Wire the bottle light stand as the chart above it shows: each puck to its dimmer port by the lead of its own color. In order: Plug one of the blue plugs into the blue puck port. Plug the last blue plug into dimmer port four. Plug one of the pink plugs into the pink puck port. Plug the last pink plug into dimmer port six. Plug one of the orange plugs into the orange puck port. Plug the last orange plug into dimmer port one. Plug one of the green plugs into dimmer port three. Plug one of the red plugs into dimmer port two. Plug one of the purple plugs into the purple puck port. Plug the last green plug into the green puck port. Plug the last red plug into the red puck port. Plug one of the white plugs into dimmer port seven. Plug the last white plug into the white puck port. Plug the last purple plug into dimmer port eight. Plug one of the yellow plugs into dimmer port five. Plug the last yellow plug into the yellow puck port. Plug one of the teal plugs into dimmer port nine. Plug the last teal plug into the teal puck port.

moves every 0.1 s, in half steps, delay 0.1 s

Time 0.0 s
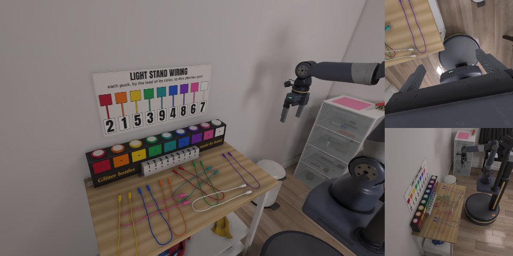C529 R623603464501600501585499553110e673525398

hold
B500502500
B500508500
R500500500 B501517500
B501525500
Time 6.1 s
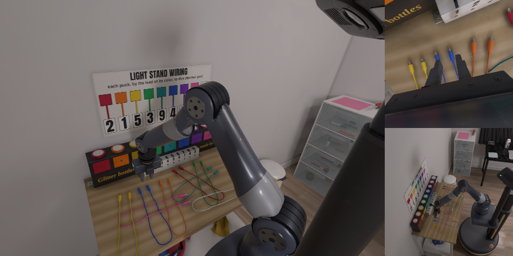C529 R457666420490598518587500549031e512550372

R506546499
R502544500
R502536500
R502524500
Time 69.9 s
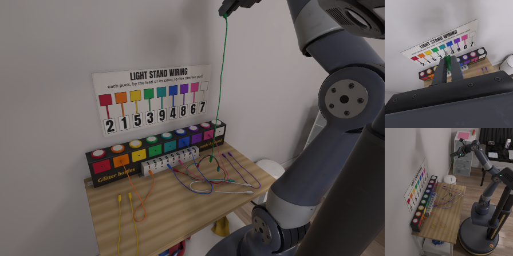C529 R523499423465556575591500542011e566525323

hold
R500500500
R489504492
R472512478498500498500
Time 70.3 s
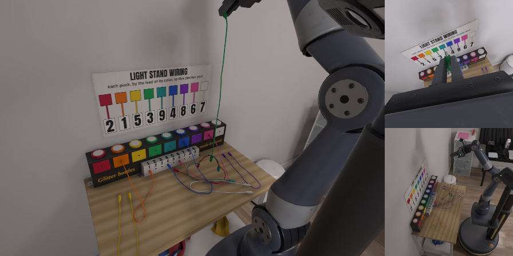C529 R523499423465556575591500542011e566525323

R448536465493498497500
R427564456491498497500
R413584448489498496500
R407594445487496494500
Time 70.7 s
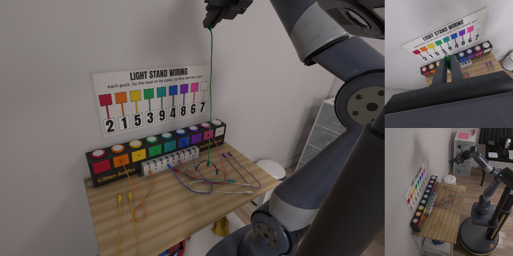C529 R509509415466560573591500542011e572526322

R403600446485496494500
R401604446485496492500
R411612457483496492500
R423624475483496492500
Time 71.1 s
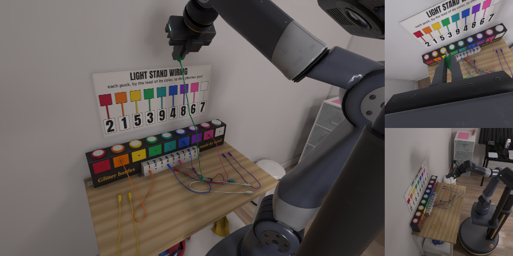C529 R488531403468569565590499545011e575526326

R448634504483496492500
R470642529480496491500
R489644546480496491500
R498642553482496490500
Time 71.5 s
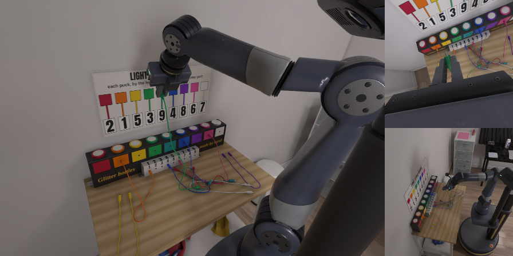C529 R477562405471579554588500547011e568525331

R500638555483496492500
R500636555483496492500
R500640555482498490500
R500638555484498490500
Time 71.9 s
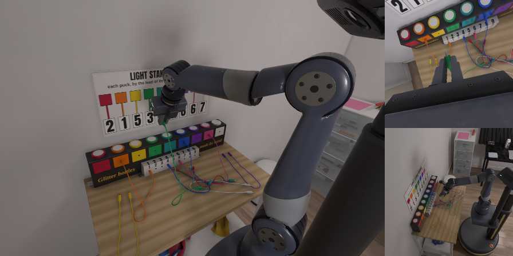C529 R477593417476587542587500550011e557525338

R500636555484496490500
R500636555484496490500
R498640555487498492500
R498640555489498492500
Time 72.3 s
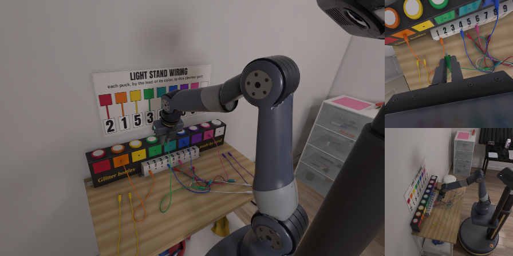C529 R476624429482594530586500552011e541530354

R498638553489496494500
R497634551489498494500
R497632547491498495500
R493616535495498497500
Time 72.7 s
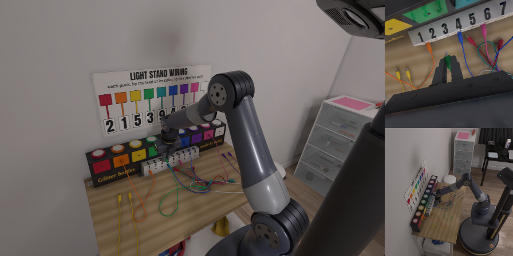C529 R476656441487597521585500553011e527543375

R493592523498500498500
R494562513500500500500
R499530504
R500508502
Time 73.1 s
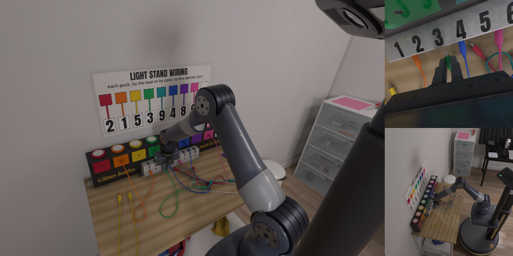C529 R474674445488598519584500554011e519556387

hold
hold
R502498498
hold
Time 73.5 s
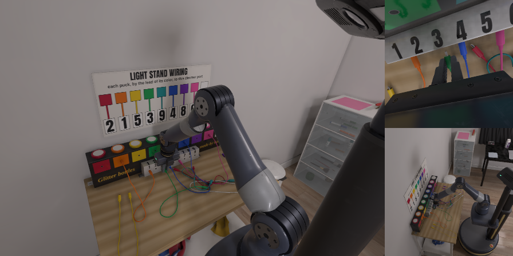C529 R474675445488597519584500554011e519557388

hold
hold
R500498500
R499500504
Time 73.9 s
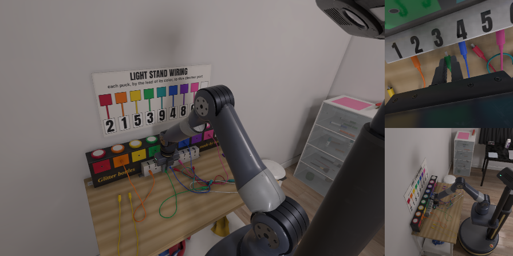C529 R474675445488597519584500554011e519557388

R497502507
R495500509
R495498509
R495498509
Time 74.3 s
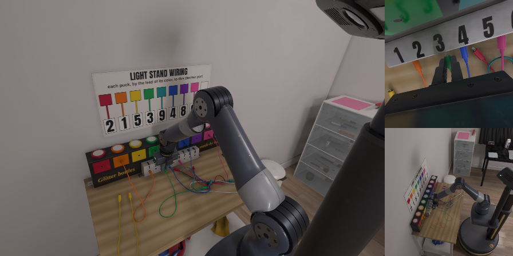C529 R473675447488597519584500554011e518558388

R495498509
R494498511500500500500
R492498513
R490498516
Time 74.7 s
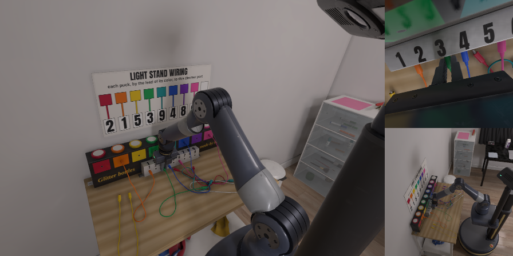C529 R472675448489598518584500554011e517559389

R489498518
hold
hold
R498498502
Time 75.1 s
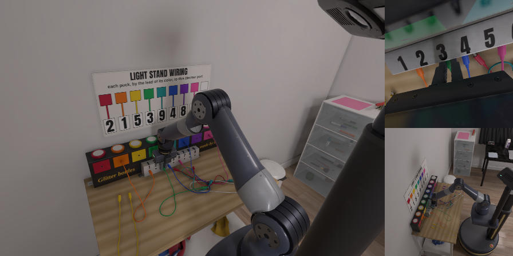C529 R472675449489598517584500554011e517561390

R502498498
R503498495
hold
hold
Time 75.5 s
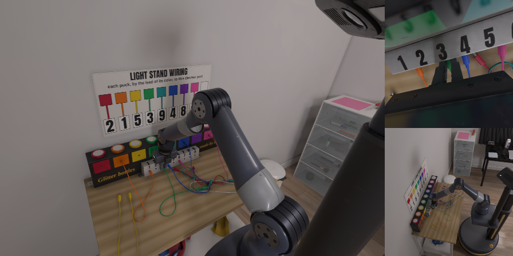C529 R472675449488598519584500554011e517560390

R502498498500500500512
hold
hold
hold
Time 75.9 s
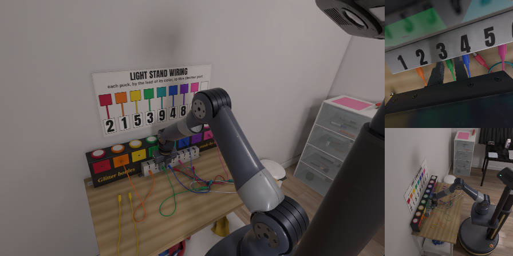C529 R472675449488598519584500554023e517560390

R504490497
R505476495
R511466494500498500495
R518460497500492500500
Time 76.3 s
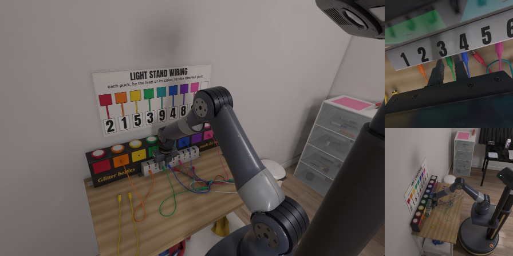C529 R472672449488598519584500554022e518558389

R531466505498478500500
R543480514498458500500
R552496521500446500500
R556508524500440500500
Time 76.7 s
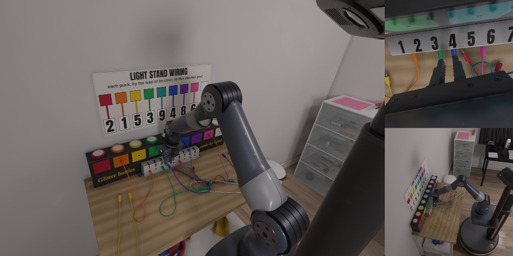C529 R479666451485598515570500571018e524554388

R547516519500452500500
R528522510500478500500
R513518504
R506508501
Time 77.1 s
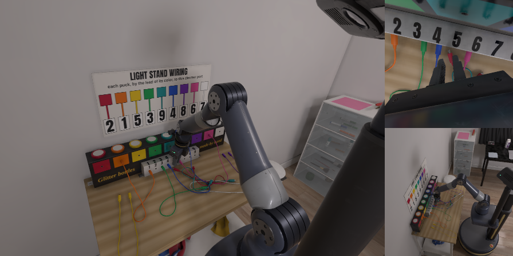C529 R488670454481598510548501588018e529555393

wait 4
R502498498
hold
R502496498
hold
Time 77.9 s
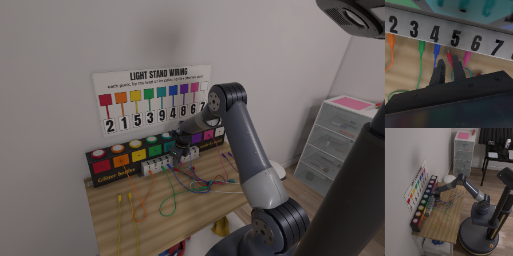C529 R488671454481598510548500588018e529556393

hold
hold
R502510500
R504522499
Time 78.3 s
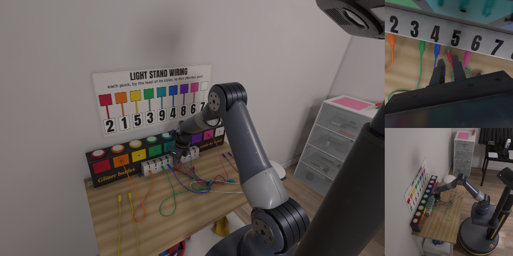C529 R488671454481598510548500588018e529555393

R504532499500498500500
R504536497
R502532498
R502524500
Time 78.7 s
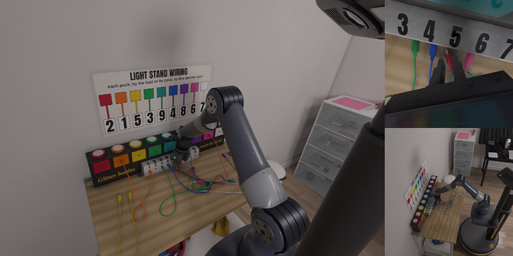C529 R489678454482598509547501588018e528559396

R502512500
hold
hold
R502498498502500500482
hold
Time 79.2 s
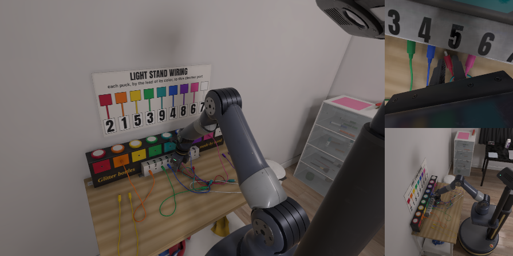C529 R489681454481598510548500588018e527561397

hold
R500498500
hold
hold
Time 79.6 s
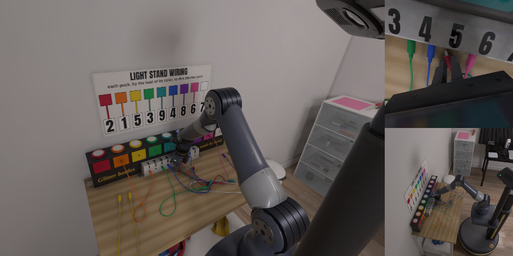C529 R489681454482598510548500588012e527561397

hold
R502478500
R502450498
R505418495500502502500
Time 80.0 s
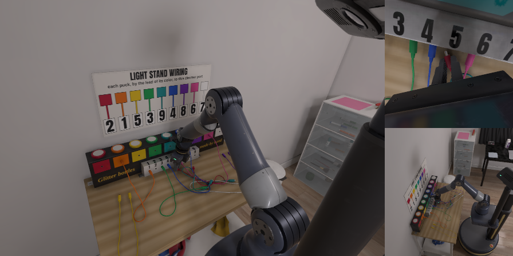C529 R489677454482598510548500588012e527560397

R511392494501504504500
R521368489503508508500
R528358484506512511500
R534358481508514513500
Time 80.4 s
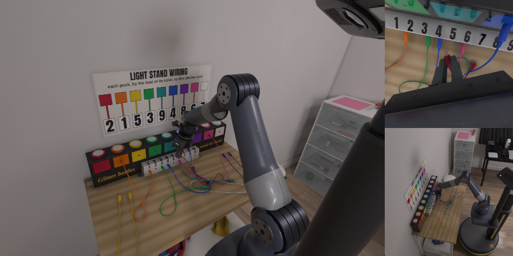C529 R492652452478597514552500585012e534547386

R537360480508516515500
R539360480510518515500
R538356482513518516500
R538356482513520516500
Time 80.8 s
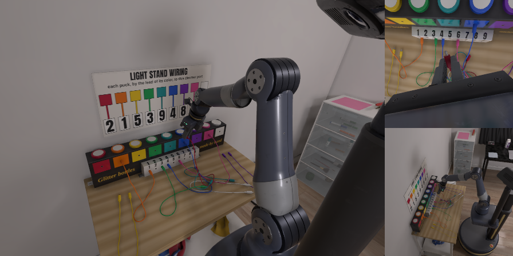C529 R500621448470592525563500578012e547532366

R539358480513520516500
R540356482515520516500
R540354482517522516500
R540358484516522514500
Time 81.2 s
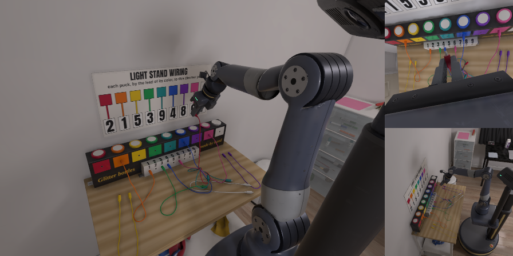C529 R508589444463584540574500567012e558526345

R540356484518520513500
R540356484518520513500
R540358484518520511500
R542354484518520511500
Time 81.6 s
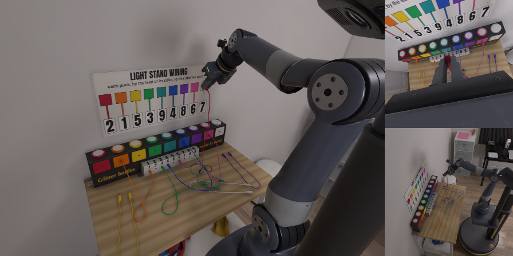C529 R517557440463573557584500555012e564525328

R542356484518520510500
R542352482518518510500
R542358482515516508500
R538372484513514506500
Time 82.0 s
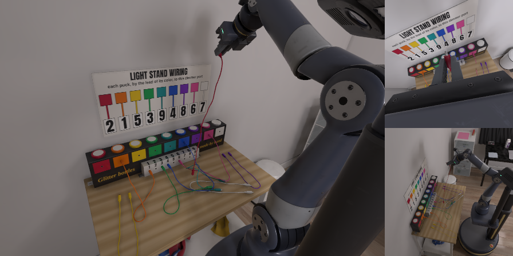C529 R526525436467563571591500542012e566526321

R534384485511512504500
R525416488509508503500
R517444489
R509472495
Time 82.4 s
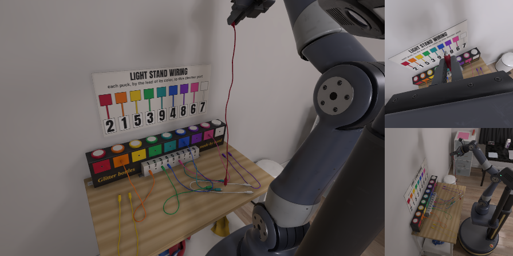C529 R532503432471556577594500535012e564525324

hold
hold
hold
R500500500
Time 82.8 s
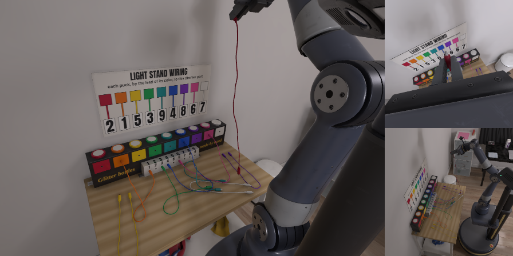C529 R533501432471556577594500535012e564525326

hold
R500500502
R500502502
hold
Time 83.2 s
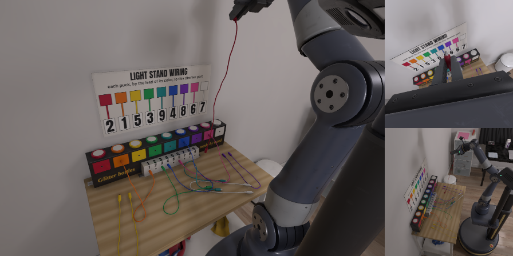C529 R533501432471556577594500535012e564525326

hold
hold
hold
hold
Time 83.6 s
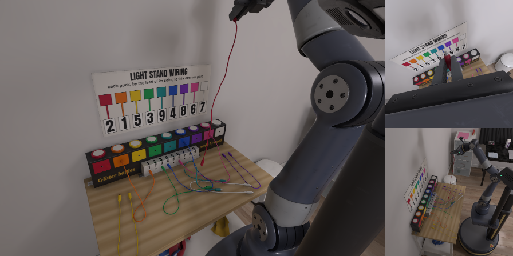C529 R533501432471556577594500535012e564525326

R495510493
R489528483498500498500
R479564479494500499500
R469600480490498498500
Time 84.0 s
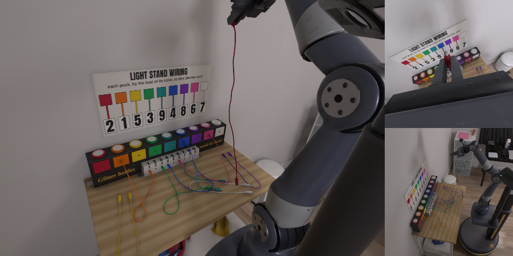C529 R531506430471557577594500535012e565526323

R461626480487496496500
R455638482485494494500
R450646487483494492500
R449642496483496492500
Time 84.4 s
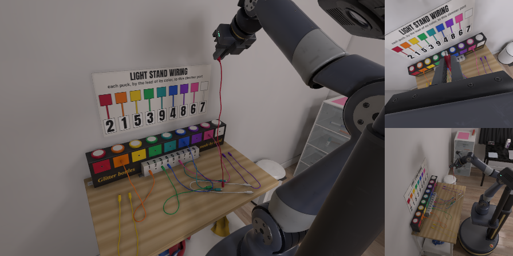C529 R521534426471565570592500538012e571527314

R446642504481494493500
R445638510480494491500
R444636514480494491500
R442636515478494491500
